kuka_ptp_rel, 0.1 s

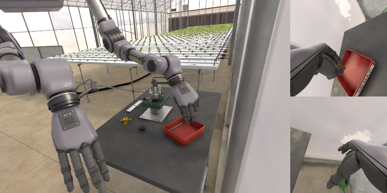R joints 29 -15 54 160 48 -168, 623 -6 134, 0 0 -100, 100 0 0, 96, tips 15 -12 123, 26 105 124, 5 106 125, -16 106 122, -40 102 103. L joints 19 10 61 19 -42 -35, 577 365 75, 8 21 -98, -93 36 0, 11, tips 15 -33 124, 22 -59 125, 5 -60 125, -12 -43 56, -28 -40 50. Torso joints 700. Camera 928 -34 412, -77 48 -41, 56 83 -8

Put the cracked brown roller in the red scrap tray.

L: PTP_REL {A1 0.33, A2 -0.28, A3 -1.82, A4 -0.06, A5 1.50, A6 -0.21}
L: GRIP(0.0)
